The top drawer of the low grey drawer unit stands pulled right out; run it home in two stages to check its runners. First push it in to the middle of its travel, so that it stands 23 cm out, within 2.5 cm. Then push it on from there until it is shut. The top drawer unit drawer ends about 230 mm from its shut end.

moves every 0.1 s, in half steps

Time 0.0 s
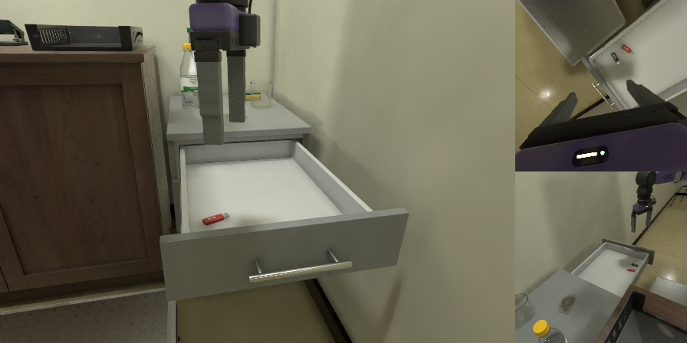C525 R492534356502600497517503598110e466462277

R500498500500500500460
R507502496502502499460
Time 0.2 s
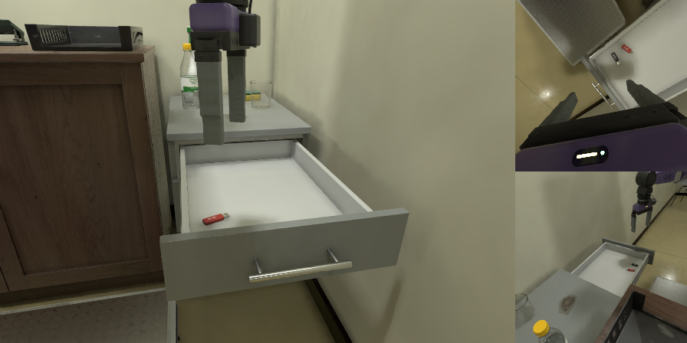C525 R492534356502600497517502598110e466462277

R517510489504508495460
R525516484509514492460
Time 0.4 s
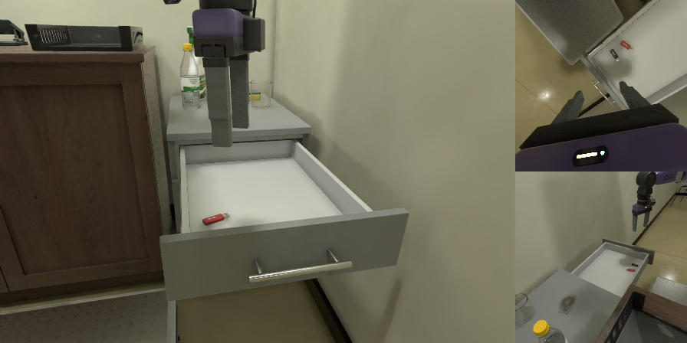C525 R495535355504600499521500598069e463462276

R532522480512518490460
R536526478516522488460
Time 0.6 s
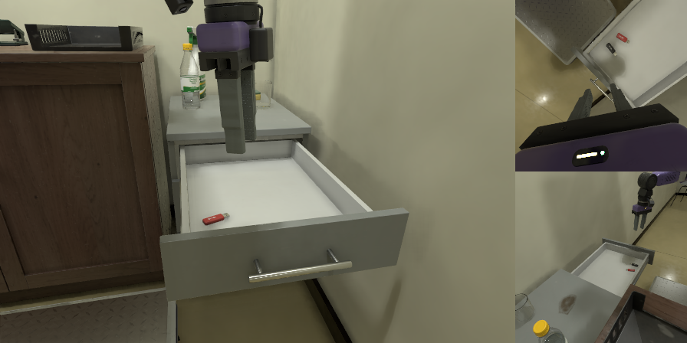C525 R498538352508600504529494596030e457461274

R537528479519524486460
R534528479522526486500
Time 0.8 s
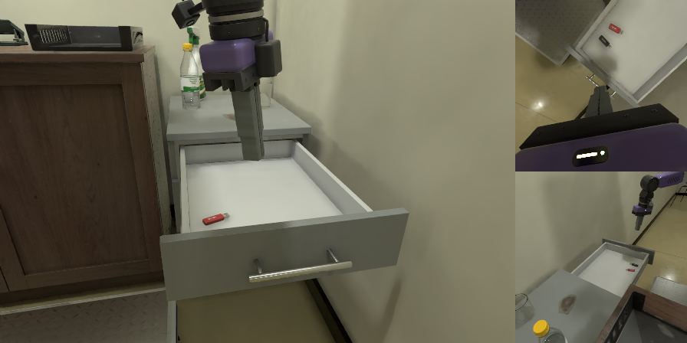C525 R502542350514598511537485591000e449460273

R532530480522526486500
R531530481521526489500
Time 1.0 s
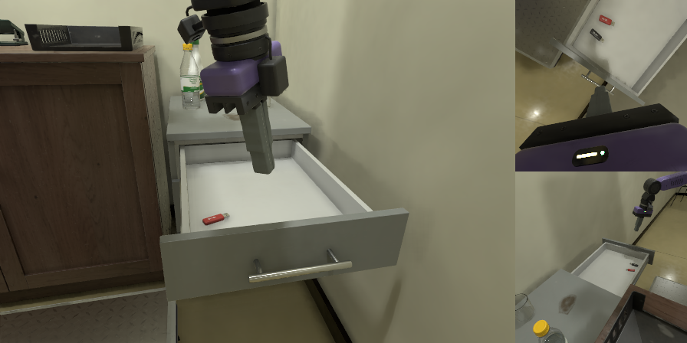C525 R506546348520596517546475586000e440460273

R528530485521526489500
R526530486524526490500
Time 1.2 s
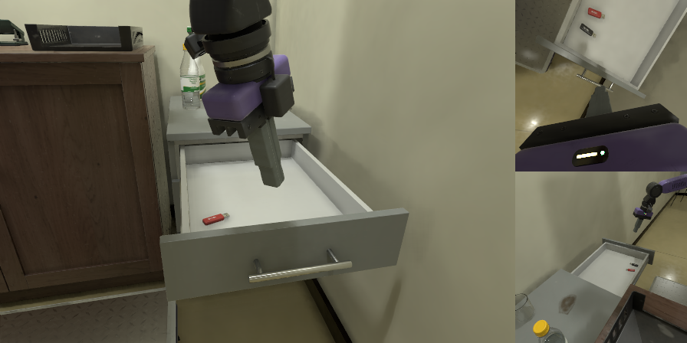C525 R509549346526594523553466578000e433462274

R525530487525526491500
R525532487524526492500
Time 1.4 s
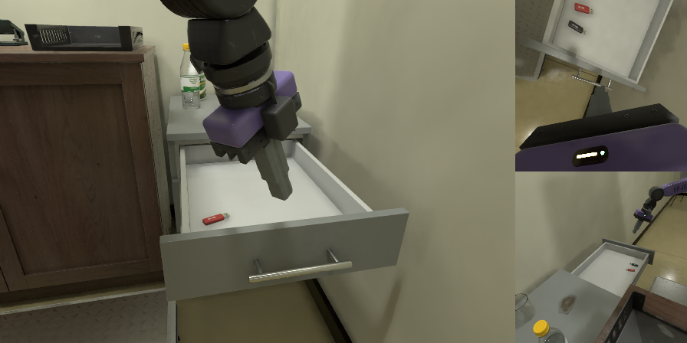C525 R511552345530591528558460571000e427463276

R523534488523526495500
R522536491524526497500
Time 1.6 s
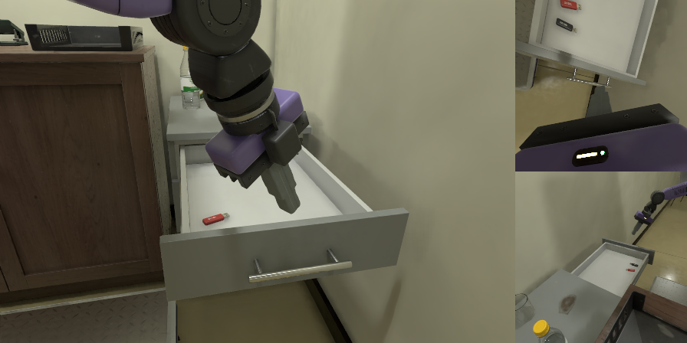C525 R515557343535587534565451558000e424465278

R521536492524526497500
R520540494523526500500
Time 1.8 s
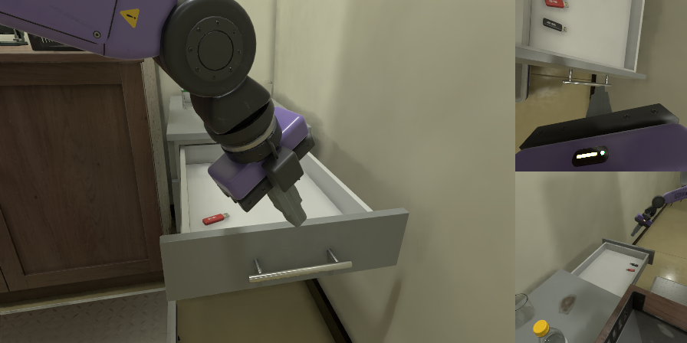C525 R517562342540583538570446546000e422467280

R521544496522526505500
R520546502517526508500
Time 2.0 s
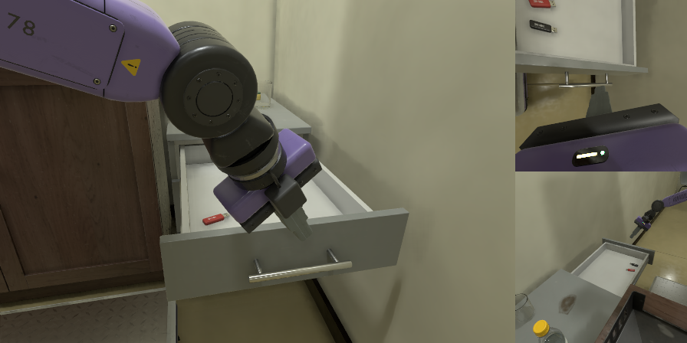C525 R520567342541581541576444534000e423470282

R514544508513524509500
R507540512510518508500
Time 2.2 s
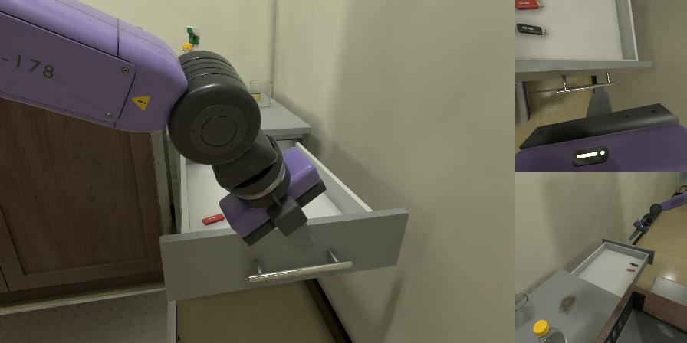C525 R521571343542581541579445527000e424474285

R504538514507514507500
R501530516
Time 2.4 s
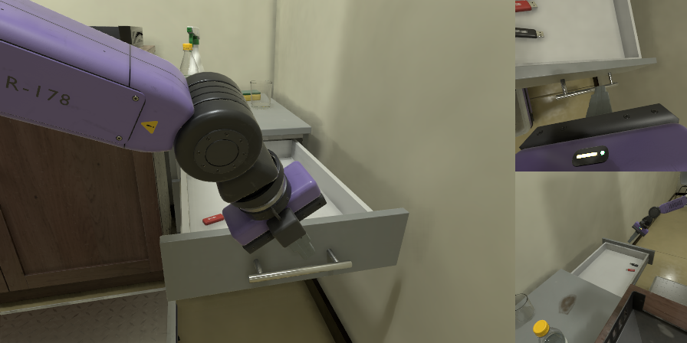C525 R521576344542581541582447521000e425477288

R497520514
R496510509
